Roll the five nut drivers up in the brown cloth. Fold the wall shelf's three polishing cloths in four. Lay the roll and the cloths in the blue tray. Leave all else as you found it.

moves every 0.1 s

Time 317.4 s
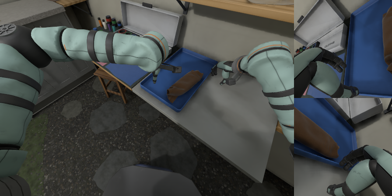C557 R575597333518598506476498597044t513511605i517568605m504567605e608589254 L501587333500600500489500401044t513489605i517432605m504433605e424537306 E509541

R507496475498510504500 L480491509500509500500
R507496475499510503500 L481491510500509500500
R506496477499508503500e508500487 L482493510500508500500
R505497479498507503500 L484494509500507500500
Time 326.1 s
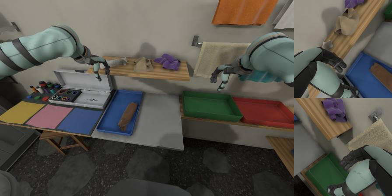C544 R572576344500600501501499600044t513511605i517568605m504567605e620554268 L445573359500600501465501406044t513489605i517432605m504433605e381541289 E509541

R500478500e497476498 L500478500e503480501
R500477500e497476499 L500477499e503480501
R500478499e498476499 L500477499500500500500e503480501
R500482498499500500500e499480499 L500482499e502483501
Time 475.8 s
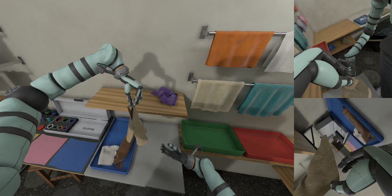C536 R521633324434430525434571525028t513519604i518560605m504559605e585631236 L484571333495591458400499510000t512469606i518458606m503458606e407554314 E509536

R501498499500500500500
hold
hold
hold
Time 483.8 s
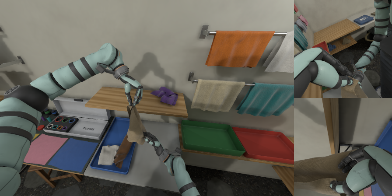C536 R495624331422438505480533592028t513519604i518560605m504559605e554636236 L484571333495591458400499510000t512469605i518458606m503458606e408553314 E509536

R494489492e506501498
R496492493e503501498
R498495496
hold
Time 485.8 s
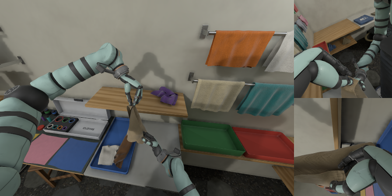C536 R492620328422437505480533592028t513519604i518560605m504559605e556636235 L484571333495591458400499510000t512469605i518458606m503458606e407553314 E509536

hold
hold
hold
hold
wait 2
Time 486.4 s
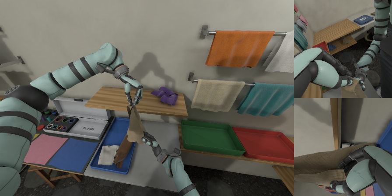C536 R492620328422437505480533592028t513519604i518560605m504559605e556636235 L484571333495591458400499510000t512469605i518458606m503458606e407553314 E509536

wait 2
Rt500501500i500499500
Rt500504500i500496500m500496500
hold
Rt500504500i500496500m500496500
Rt500503500i500496500m500496500
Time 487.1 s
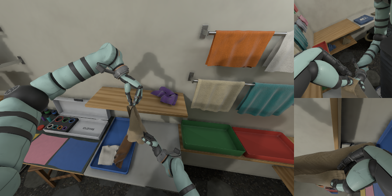C536 R492620328422437505480533592020t513523604i518556605m504555605e556636235 L484571333495591458400499510000t512469605i518458606m503458606e407553314 E509536

Rt500503500i500496500m500496500
Rt500503500i500496500m500496500
Rt500503500i500496500m500496500
Rt500503500i500496500m500496500
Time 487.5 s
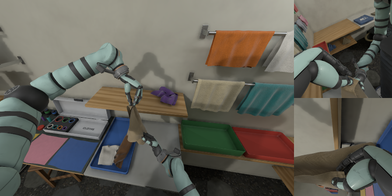C536 R492620328422437505480533592012t513526604i518551605m504551605e556636235 L484571333495591458400499510000t512469605i518458606m503458606e407553314 E509536

Rt500503500i500496500m500496500
Rt500504500i500495500m500496500
Ri500495500m500496500
Rt499504500i500495500m499496500
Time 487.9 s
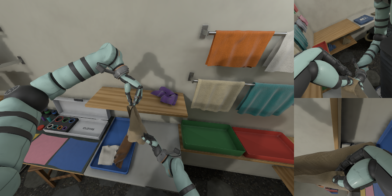C536 R492620328422437505480533592003t513530604i518546605m504546605e556636235 L484571333495591458400499510000t512469605i518458606m503458606e407553314 E509536

Rt499504500i500496500m499496500
Rt500504500i500495499m500495500
Rt500505500i500494498m500495500
Rt500506500m500495500
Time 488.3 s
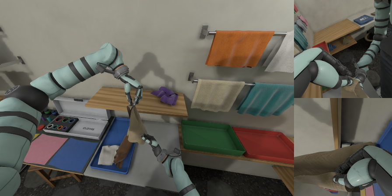C536 R492620328422437505480533592000t513531605i518543606m503542606e556636235 L484571333495591458400499510000t512469605i518458606m503458606e407553314 E509536

Rt501513496i499491497m501496498
Rt502525489i497484493m501491495
Rt504534482i496478488m502488492
hold
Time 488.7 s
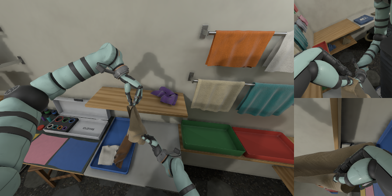C536 R492620328422437505480533592000t512535605i519540605m502539605e556636235 L484571333495591458400499510000t512469605i518458606m503458606e407553314 E509536

hold
Rt505529484i496480489m502491495
hold
hold
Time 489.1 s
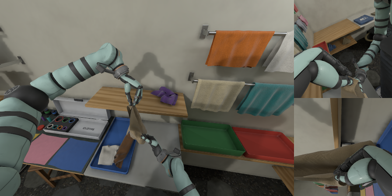C536 R492620328422437505480533592000t512537604i519540605m503539605e556636235 L484571333495591458400499510000t512469605i518458606m503458606e408553314 E509536

hold
hold
hold
hold
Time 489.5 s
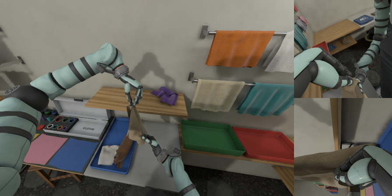C536 R492620328422437505480533592000t512537604i519541605m503540606e556636235 L484571333495591458400499510000t512469605i518458606m503458606e407553314 E509536

hold
hold
hold
hold
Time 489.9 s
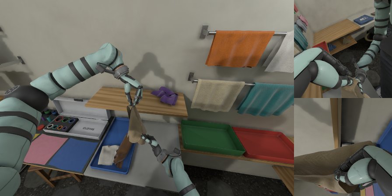C536 R492620328422437505480533592000t512537604i519541605m503540606e556636235 L484571333495591458400499510000t512469605i518458606m503458606e407553314 E509536

R504498498502500498500 L501501497
R509498498503501495500 L501504496
R514498497504501493500 L501508495
R517497495505501491500t505528485 L501511494
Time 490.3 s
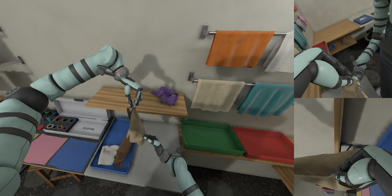C536 R495620328418443504483531594000t512537604i519541605m503540606e560636235 L484574332495591458400499510000t512469605i518458606m503458606e407555314 E509536

R519497494506501489500 L501512493500499499500
R521497495506501488500 L502514493
R521497495507501488500 L502514493
R521497494507501488500 L501514493
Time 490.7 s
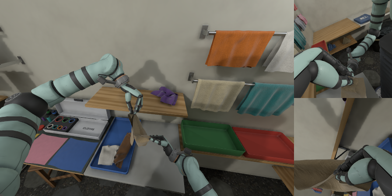C536 R502620326410456501489526596000t511538604i519540605m503541607e572635234 L484580330496591458400500509000t512469605i518458606m503458606e404559313 E509536

R520497494507501487500 L501514493501500500500
R518496494507501487500 L501515494
R518497494506501487500 L501515494501500500500
R517497494505501487500 L501515494
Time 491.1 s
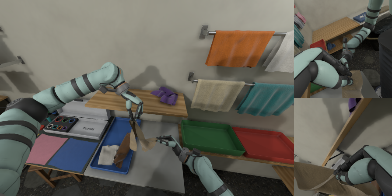C536 R512620324403478499496516599000t511539604i519540605m503541607e584632233 L484587327497591459400500509000t512469605i518458606m503458606e403564312 E509536

R517497494505501487500 L501515494501500500500
R517497494504501487500 L501514494
R516497494504501487500 L501515494501500500500
R515498494504501486500 L502515494
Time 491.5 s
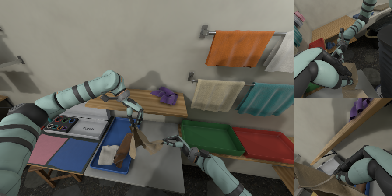C536 R519620321400498500500510599000t511539603i519540605m503541607e597625233 L485595325497592460400500509000t512469605i518458606m503458606e402568310 E509536

R515498494504501486500 L501515494501500500500
R514498494504501486500 L501514494
R513498494503501486500m501487492 L501514494501501500500
R512498494503500486500 L501514494
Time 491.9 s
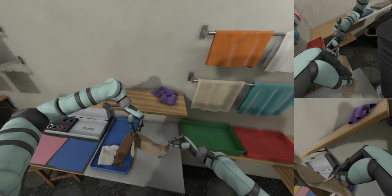C536 R525620319402520503504504600000t511539603i519540605m503542607e607618233 L485602323496592461400500509000t512469605i518458606m503458606e401573309 E509536

R510498493503500486500 L501515493502500500500
R509498493503501486500 L501515493
R508499493502501486500m501486492 L500514494
R507499493500501486500 L500514494501500499500
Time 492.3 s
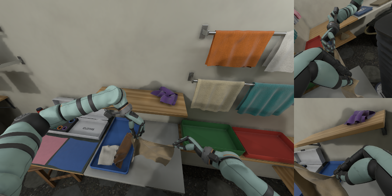C536 R530621317408540505505499600000t511539603i519541605m504542607e610615231 L486609321496593462400500509000t512469605i518458606m503458606e400577308 E509536

R507499494499502486500 L501515493502500499500
R507499494499502486500 L501515493
R506499493499501486500 L501514494501500500500
R505499493499501486500 L501514494
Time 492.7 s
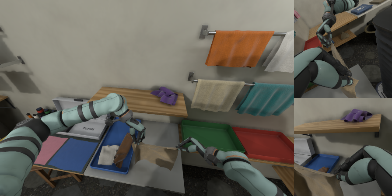C536 R533622315418557507508500600000t511539603i519541605m503542607e612613231 L486616318497593464400501509000t512469605i518457606m503458606e400582306 E509536

R505499494499501487500 L501513494502500500500
R504499494499501488500 L500511494
R503499495499501491500 L500508495
R502499496499501493500 L499506497
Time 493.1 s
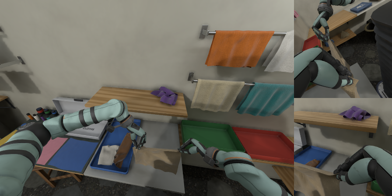C536 R535622312430571507510499600000t511539603i519541605m503542607e613612234 L487622316498594466400501509000t512469605i518457606m503458606e400585305 E509536

L499503498
hold
R501498499500499500500
hold
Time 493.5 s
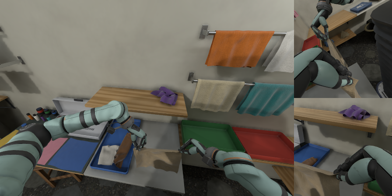C536 R536623312433574507511500599000t511539603i519541605m503542607e613612235 L488623316498594465400501509000t512469605i518457606m503458606e400586304 E509536

hold
hold
hold
hold
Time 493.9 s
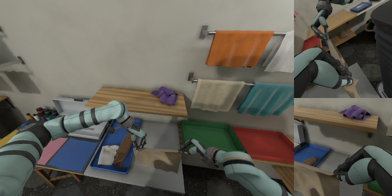C536 R536623312433574507510500599000t511539603i519541605m503542607e613612235 L488623316498594466400501509000t512469605i518457606m503458606e400586304 E509536

hold
hold
hold
hold
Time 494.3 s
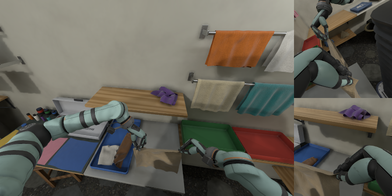C536 R536623312433574507510500599000t511539603i519541605m503542607e613612235 L488623316498594466400501509000t512469605i518457606m503458606e400586304 E509536

hold
hold
hold
hold
R500501494 L498502496501500501500
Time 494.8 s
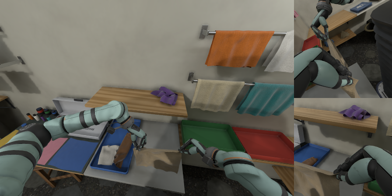C536 R536623312433574507510500599000t511539603i519541605m503542607e613612235 L488623316498594466400501509000t512469605i518457606m503458606e400586304 E509536

R500505490499500500500 L498506491502500501500
R499509487498499500500 L499509488503500500500
R499513486 L500513487504500500500
R500516488498499501500 L500516488504500501500
